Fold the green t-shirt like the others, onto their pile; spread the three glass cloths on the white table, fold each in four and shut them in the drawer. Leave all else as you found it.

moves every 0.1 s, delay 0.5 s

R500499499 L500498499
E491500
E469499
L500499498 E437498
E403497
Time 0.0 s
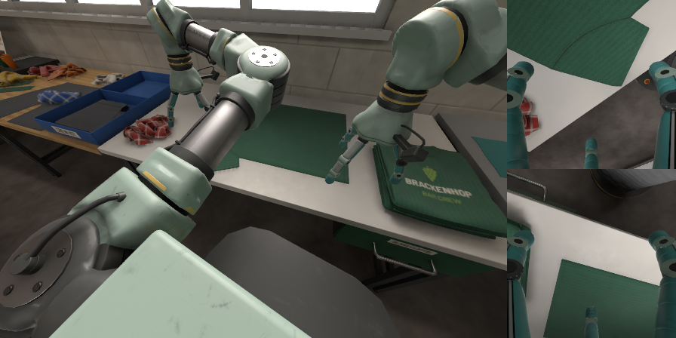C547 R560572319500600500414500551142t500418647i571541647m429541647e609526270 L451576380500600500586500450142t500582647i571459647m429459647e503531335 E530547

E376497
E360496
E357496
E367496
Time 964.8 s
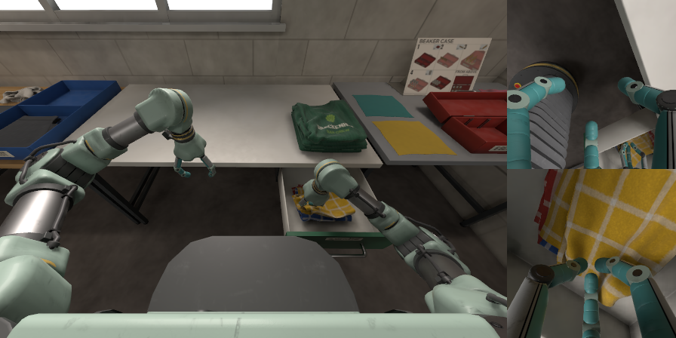C549 R555652339500598521500521402011t500486647i512507647m488506646e605612280 L454609346503600509500491600073t500545647i539478647m461478647e394571308 E500549

R500498489
R500499489e500502496
R500499489e500503495
R499499489
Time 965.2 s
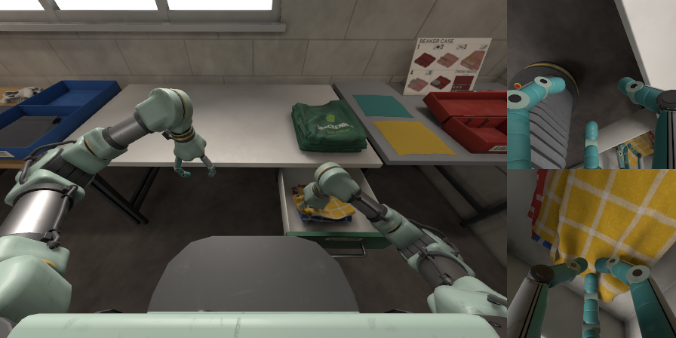C549 R555652336500598521500521402011t500486647i512507647m488506646e607612279 L454609346503600509500491600073t500545647i539478647m461478647e394571308 E500549

R499499489
R499500489
R499500489
R500500490
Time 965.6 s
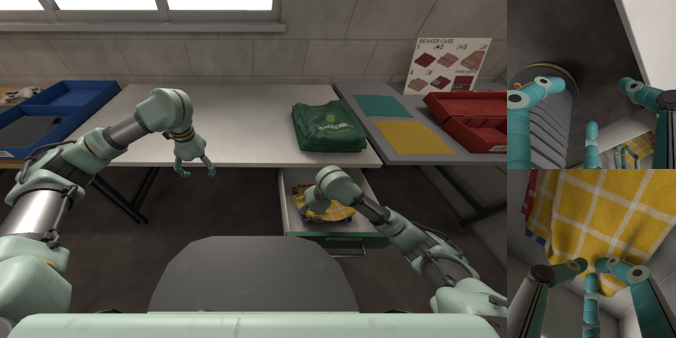C549 R555652333500598521500521402011t500486647i512507647m488506646e608612277 L454609346503600509500491600073t500545647i539478647m461478647e394571308 E500549

R500499492
hold
hold
hold
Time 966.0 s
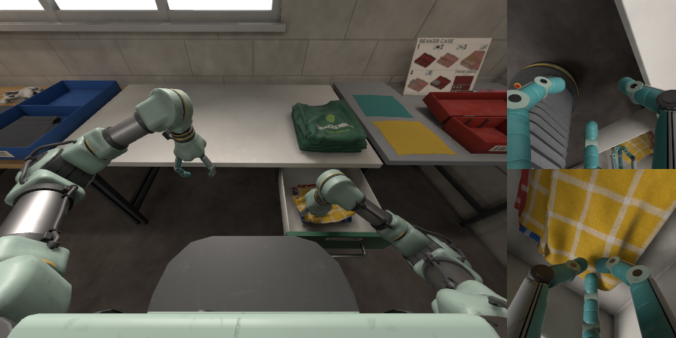C549 R555652329500598521500521402011t500486647i512507647m488506646e609613275 L454609347503600509500491600073t500545647i539478647m461478647e394571308 E500549

hold
R500498499 L500497499
R500493499e498495501 L500493499e503499500
R500486499e498488501 L500486499e502492500
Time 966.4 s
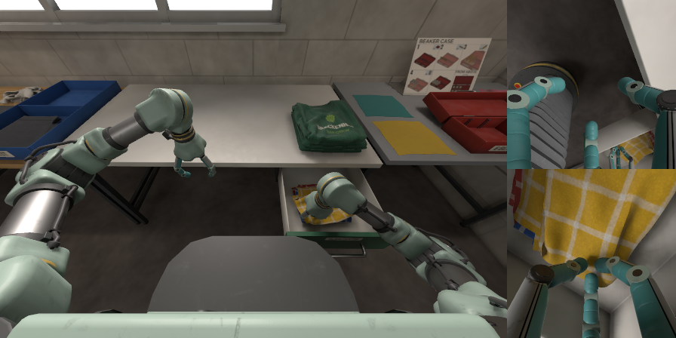C548 R555652327500598521500521402011t500486647i512507647m488506646e610613274 L454609347503600509500491600073t500545647i539478647m461478647e394571308 E500549

R500478499e498480501 L500478499e502483500
R500471499e499474503 L500472499e501475501
R500467499e500470505 L500467499e501470502
R500468499e500471505 L500468499e501471501
R499471499e499473503 L500471499e501474501
R499472499e498474502 L500472499e501475501
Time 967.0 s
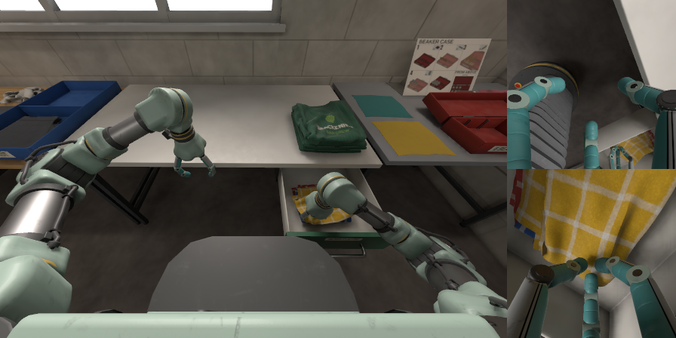C549 R555652327500598521500521402011t500486647i512507647m488506646e610613274 L454609347503600509500491600073t500545647i539478647m461478647e394572308 E500549

R499473499e498475501 L500473499e501476500
R500472499e498474501 L500472499e501475500
R500473499e498475500 L500473499e501476500
R500472499e498474501 L500472498e501475500
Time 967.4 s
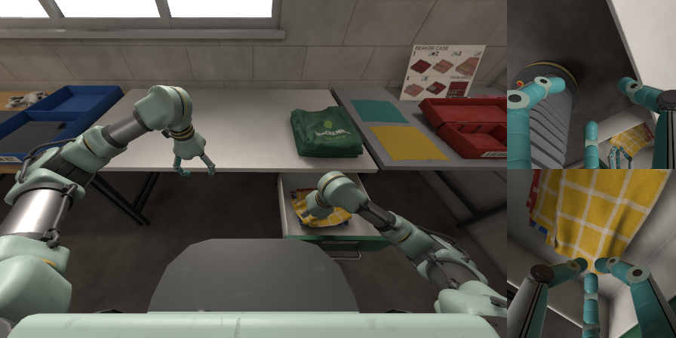C548 R555651327500598521500521402011t500486647i512507647m488506646e610612275 L454608347503600509500491600073t500545647i539478647m461478647e394570308 E500549

R500472499e498474501 L500472498e501475500
R500472499e498473502 L500472499e501475500
R500473499e498474501 L499473499e502475500
R500473499e498474501 L499473499e502476500
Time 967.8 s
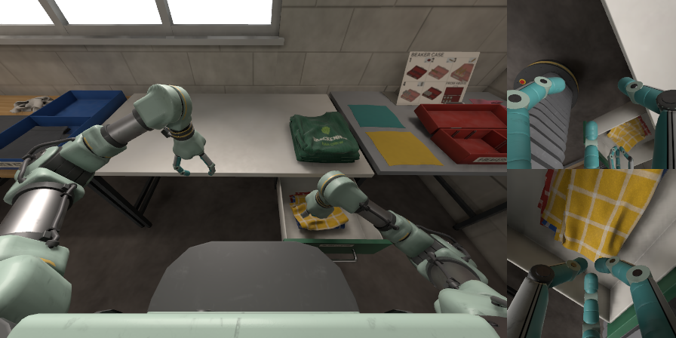C549 R555651327500598521500521402011t500486647i512507647m488506646e610612275 L454607347503600509500491600073t500545647i539478647m461478647e394570308 E500549

R500473499e498474501 L500473499e502476500
R499473499e498474501 L500473499e502475501
R499475499e497476500 L500475499e502477500
R500481499e496480498 L500481499e502482499
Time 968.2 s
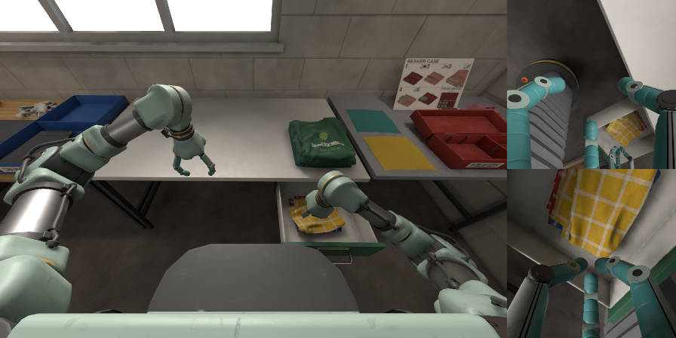C548 R555651327500598521500521402011t500486647i512507647m488506646e610611275 L454607346503600509500491600073t500545647i539478647m461478647e394569308 E500549

R500488499e496488498 L500488498
Re497495499
hold
hold
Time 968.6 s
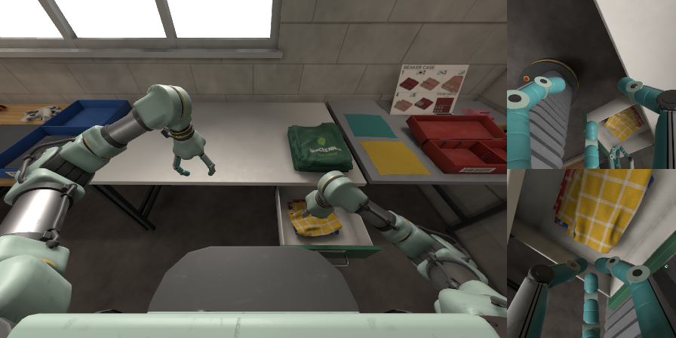C549 R555651327500598521500521402011t500486647i512507647m488506646e610612275 L454607346503600509500491600073t500545647i539478647m461478647e394570308 E500549

hold
hold
hold
R500503501499500500500t500493500i507504500m493504501
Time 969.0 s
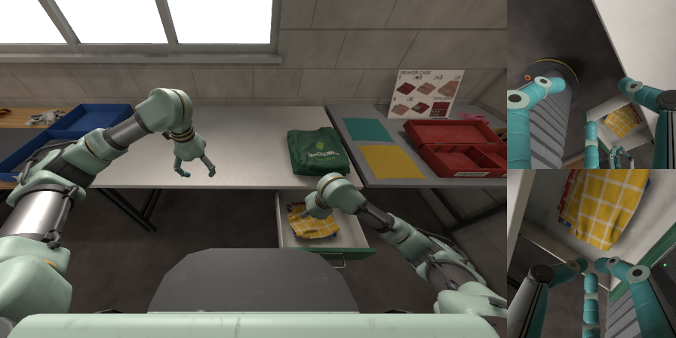C548 R555653327500598521500521402011t500486647i512507647m488506646e610613274 L454609346503600509500491600073t500545647i539478647m461478647e394572307 E500549

R500508503498500500500t500485500i514508500m486508501
R499516507496500500500t500484500i515509500m486509500
R498521510496500500500
R498525512495500500500i505503500
R498526513495500500500
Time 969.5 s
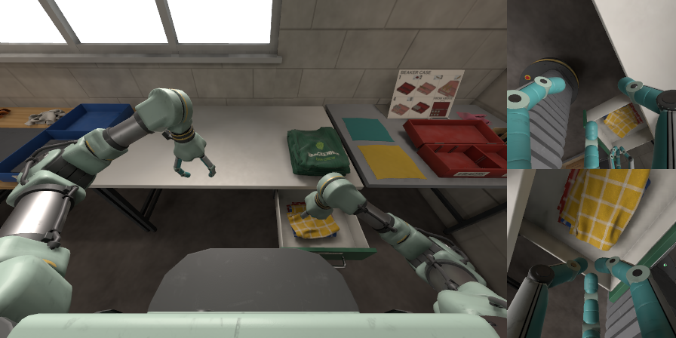C549 R555652327500598521500521402012t500486647i512507647m488507646e610613274 L454609346503600509500491600073t500545647i539478647m461478647e394572307 E500549

R498527513495500499500e480511505
R498527513495500499500m499500500e479511505
R498527513495500499500e478511506
R497527513495500499500
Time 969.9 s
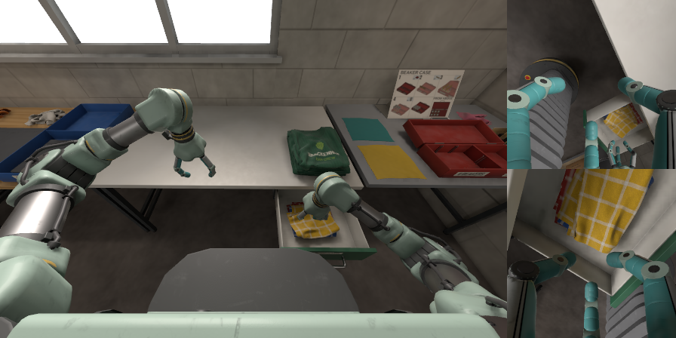C548 R554658329500599517500517401045t500469647i526515647m474515647e607615274 L454609346503600509500491600073t500545647i539478647m461478647e394572307 E500549

R497527513496500498500
R497527513496500498500
R497527513496500497500
R497527513496500498500
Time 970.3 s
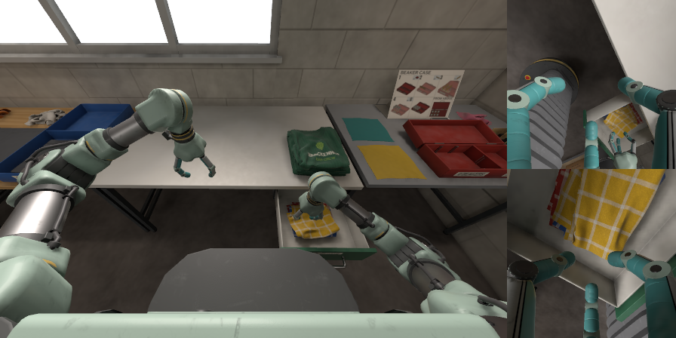C549 R554668334500599511500511401047t500469647i527516647m473516647e602618276 L454609346503600509500491600073t500545647i539478647m461478647e394572307 E500549

R498527511496500497500
R498528509496501498500
R498529507
R499529504499500499500
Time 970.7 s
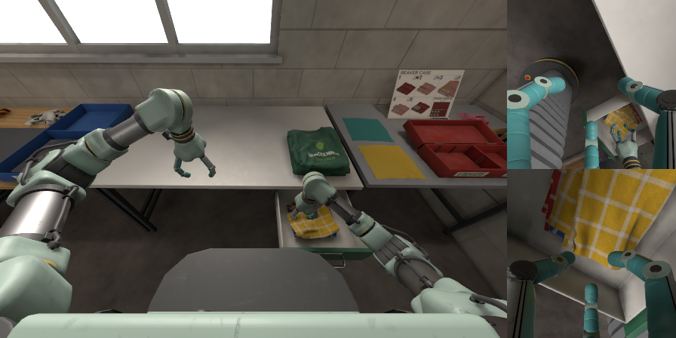C549 R553677338502600505500505400047t500469647i527516647m472516647e595621278 L454609346503600509500491600073t500545647i539478647m461478647e394572307 E500549

R499525502
R500519501
R500511500
hold
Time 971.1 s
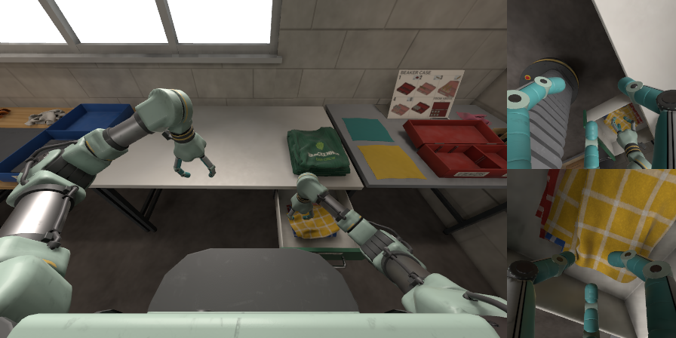C549 R552688342505600500500500400047t500469647i527516647m472516647e587623283 L454609346503600509500491600073t500545647i539478647m461478647e394572307 E500549

hold
hold
hold
R500500499
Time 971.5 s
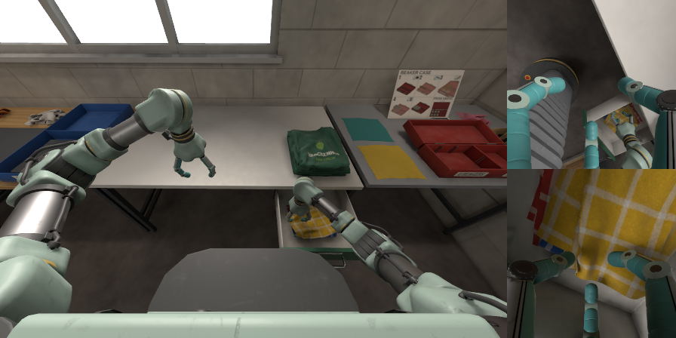C549 R552695343506600499500499400047t500469647i527516647m472516647e584624283 L454609346503600509500491600073t500545647i539478647m461478647e394572307 E500549

R500502498
R500504498
R500506498
R500507498
R500507497
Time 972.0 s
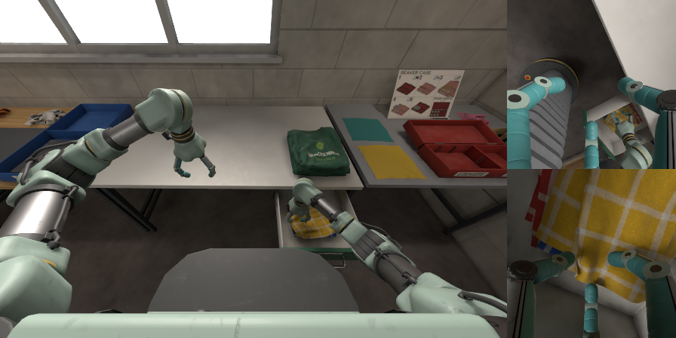C549 R552696343506600500500500400047t500469647i527516647m472516647e584624283 L454609346503600509500491600073t500545647i539478647m461478647e394572307 E500549

R499506498
R500504498
hold
R500500499
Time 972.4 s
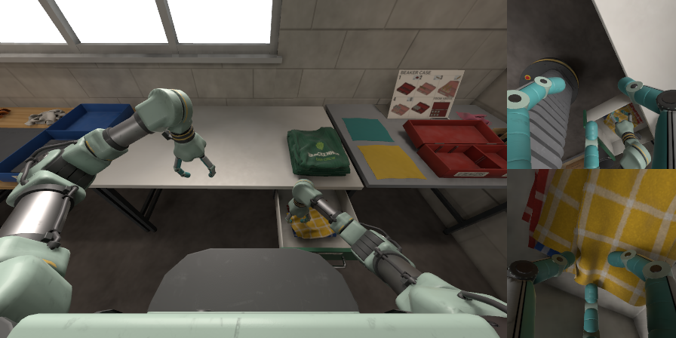C549 R552698343506600500500500400047t500469647i527516647m472516647e583624283 L454609346503600509500491600073t500545647i539478647m461478647e394572307 E500549

hold
hold
hold
Rt500509500i493496500m507496500
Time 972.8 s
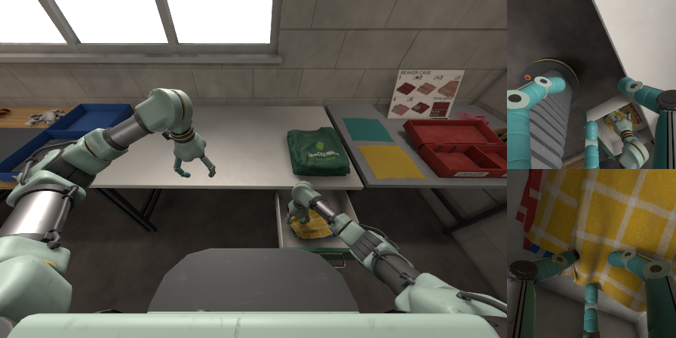C549 R552700343506600500500500400047t500469647i527516647m472516647e582625282 L454609346503600509500491600073t500545647i539478647m461478647e394572307 E500549

Rt500513500i489494500m510494500
Rt500512500i489494500m510494500
Ri495497500m505497500
Rt500502499
Rt500510495i488493494m512493494
Rt500518491i479488487m521488487
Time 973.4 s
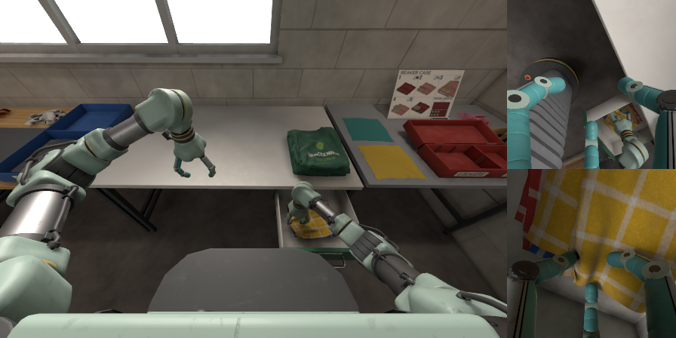C549 R552700343506600500500500400040t500473647i524514647m475514647e582625282 L454609346503600509500491600073t500545647i539478647m461478647e394572307 E500549

Rt500517492i479488487m521488487
R500499500t500509496i489493493m510494494
Rt500504499i493496497m506496498
Rt500502500i497497499m502498500
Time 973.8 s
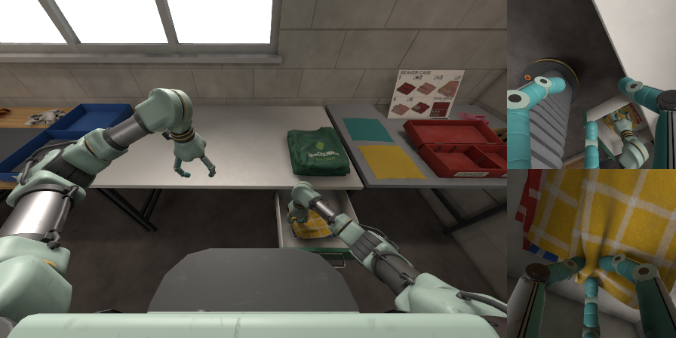C549 R552700343506600500500500400023t500482646i517510647m482510647e582625282 L454609346503600509500491600073t500545647i539478647m461478647e394572307 E500549

Rt500500501i499499500m500499501
R500498500i500499501m499500501
Rt500500501i501500501m499501501
Rt500499501i501500501m498501501
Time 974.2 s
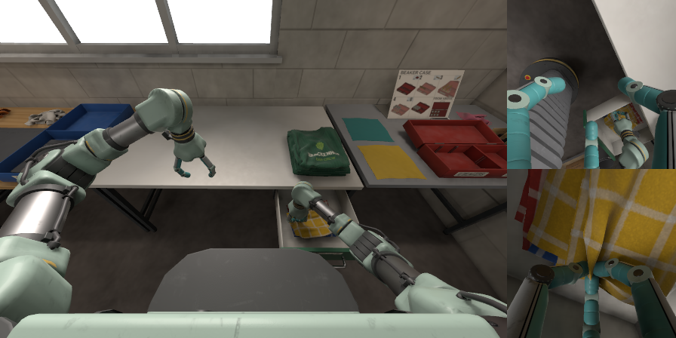C549 R552700343506600500500500400003t500491643i508505643m492505642e582625282 L454609346503600509500491600073t500545647i539478647m461478647e394572307 E500549

Ri501500501
Ri501501501m498501502
hold
Ri501500500m499501501
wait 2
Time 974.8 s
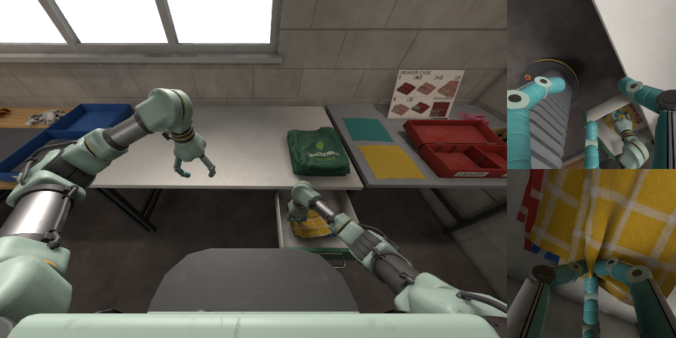C549 R552700343506600500500500400006t500489645i509506645m490506644e582625283 L454609346503600509500491600073t500545647i539478647m461478647e394572307 E500549

R501499500t500504499i496497498m505497498
Rt500510495i488493493m513493492
Rt500516491i480489486m520489486
R500499499t500516491i480488486m519489486
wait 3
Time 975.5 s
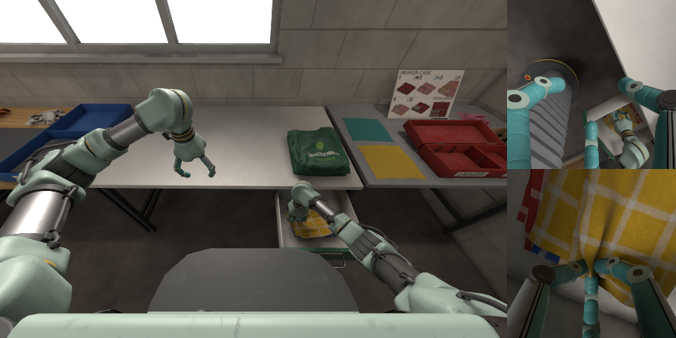C549 R552700343506600500500500400008t500489645i510506645m488507646e582625283 L454609346503600509500491600073t500545647i539478647m461478647e394572307 E500549

R500500499
hold
R500500499
hold
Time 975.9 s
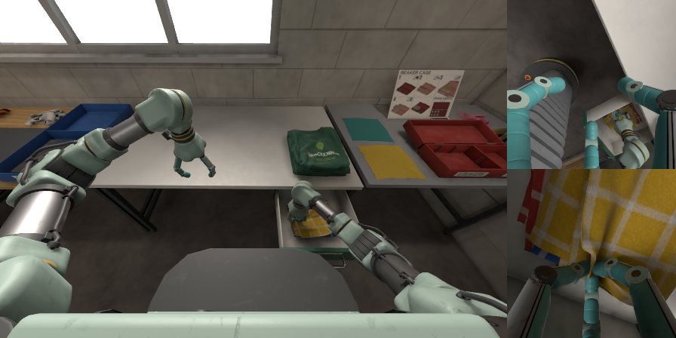C549 R552700343506600500500500400002t500492645i508505644m491505644e582625283 L454609346503600509500491600073t500545647i539478647m461478647e394572307 E500549

hold
R500499500
R500499501
R500499502
R500499503
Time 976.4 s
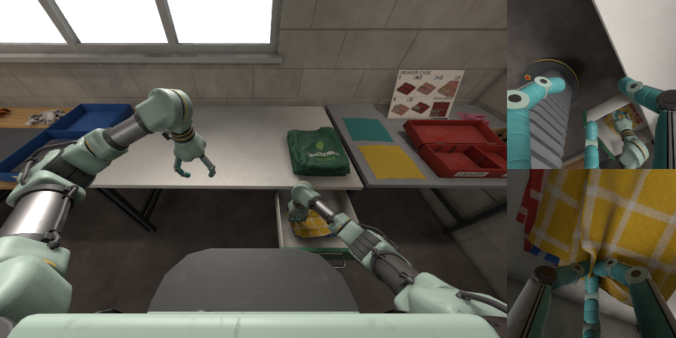C549 R552701343506600500500500400002t500492645i508505644m491505644e582625283 L454609346503600509500491600073t500545647i539478647m461478647e394572307 E500549

R500499504
R500499504
R501499504
R500498504
R500498504
R500498504
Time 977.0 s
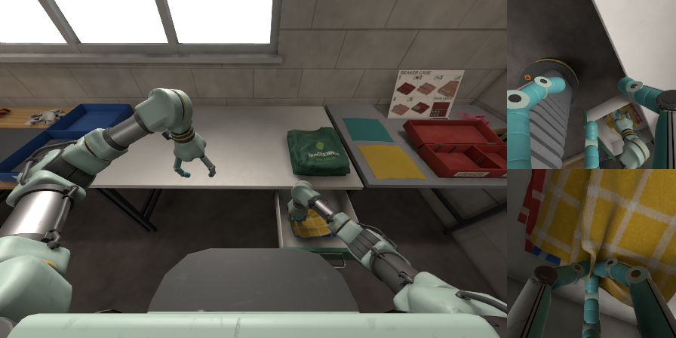C549 R552701344506600500500500400002t500492645i508505644m491505644e581624284 L454609346503600509500491600073t500545647i539478647m461478647e394572307 E500549

hold
hold
R500499500
hold
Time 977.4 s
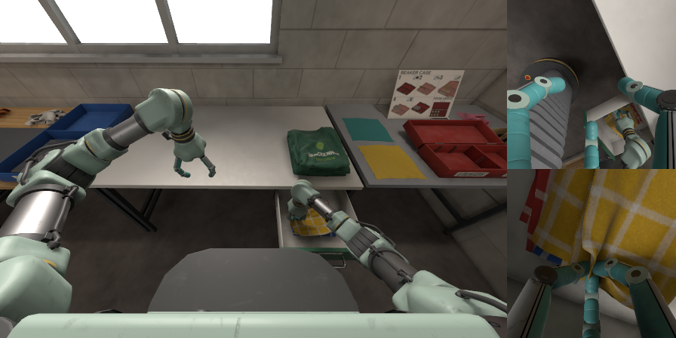C549 R552701346506600500500500400002t500492645i508505644m491505644e580624285 L454609346503600509500491600073t500545647i539478647m461478647e394572307 E500549

hold
hold
R500497499501500500500
R500496499502500501500
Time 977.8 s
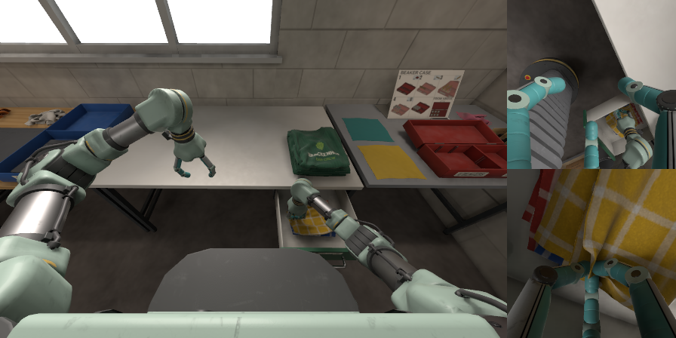C549 R552701347506600500500500400002t500492645i508505644m491505644e579623286 L454609346503600509500491600073t500545647i539478647m461478647e394572307 E500549

R501494499504500501500
R500493499505500502500
R500493499507500502500
R501494500507500502500
R501496501508500501500
R500497503508500502500
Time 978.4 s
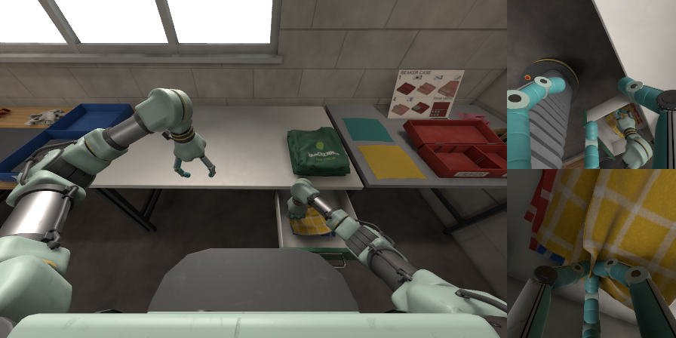C549 R552701347505600501500501400002t500492645i508505644m491505644e580623286 L454609346503600509500491600073t500545647i539478647m461478647e394572307 E500549

R500497504508500501500
R500497505507500502500
R500498505506500502500
R500498505506500501500
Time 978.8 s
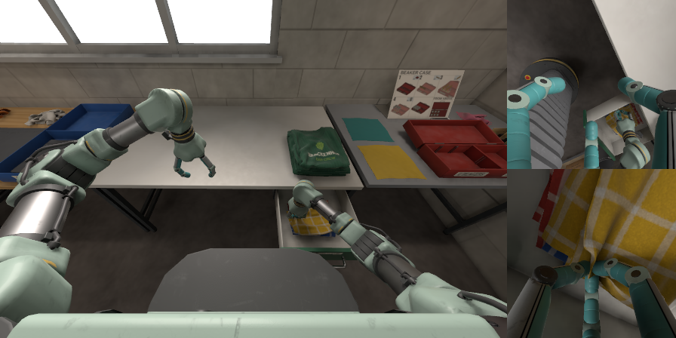C549 R552699348503600508500508400002t500492645i508505644m491505644e583624283 L454609346503600509500491600073t500545647i539478647m461478647e394572307 E500549

R500498505505500501500
R500498503504500501500
R501499502
hold
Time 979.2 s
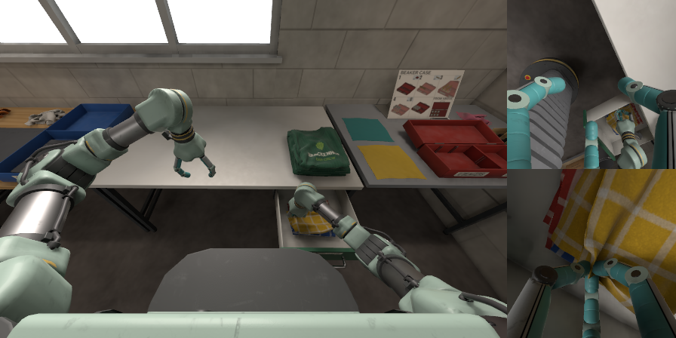C549 R552698349502599516500516401002t500492645i508505644m491505644e585625280 L454609346503600509500491600073t500545647i539478647m461478647e394572307 E500549

R501499500501500500500
hold
R500498499
hold
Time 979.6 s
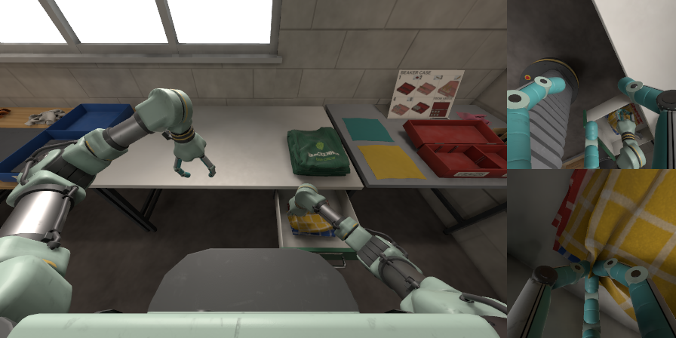C549 R552698351500598521499521402002t500492645i508505644m491505644e586625279 L454609346503600509500491600073t500545647i539478647m461478647e394572307 E500549

Rt500513492i484490488m516490488
R500499500t500502497i494496496m506496496
Rt500490501i507503501m494503501
R500499501t500486502i512506502m489506502
R500498502t500486503i514508503m487508503
Rt500493501i508505502m492505502
R500498502t500498500i503502501m497502501
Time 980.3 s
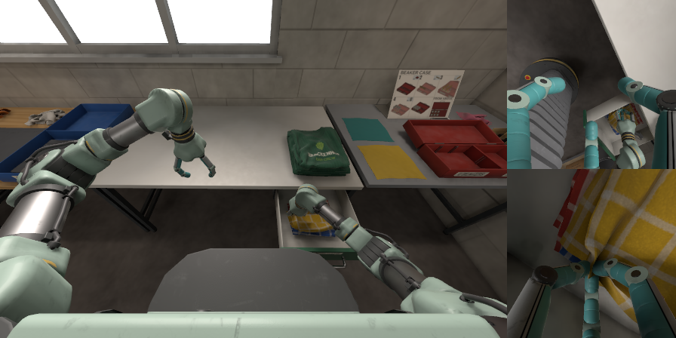C549 R552698352500597522499522403002t500492645i508505644m491505644e587625279 L454609346503600509500491600073t500545647i539478647m461478647e394572307 E500549

hold
R500499502
Rm501500500
R500498502
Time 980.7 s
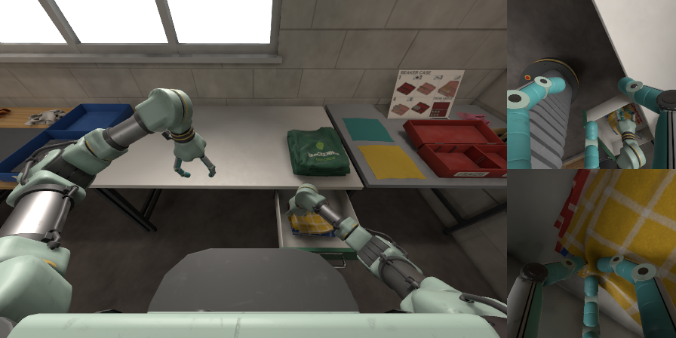C549 R552699352500597522499522403024t500479646i517510646m483510646e586625279 L454609346503600509500491600073t500545647i539478647m461478647e394572307 E500549

hold
R500498501
hold
hold
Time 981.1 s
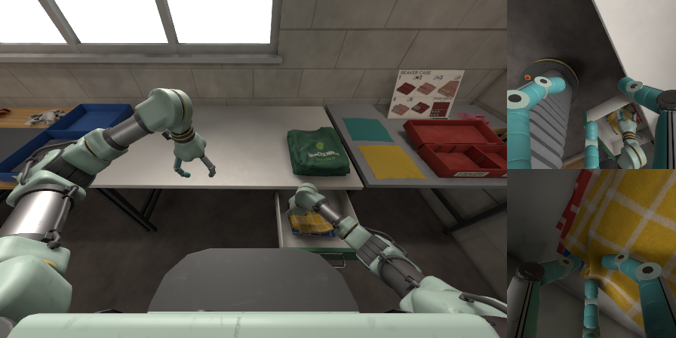C549 R552698353500597522499522403031t500477646i520512647m480512647e586625280 L454609346503600509500491600073t500545647i539478647m461478647e394572307 E500549

hold
R500492498t500496500i504502500m496502500e498501500
R500485496t500487500i511506500m489506500
R502474493t500480500i518510500m482510500
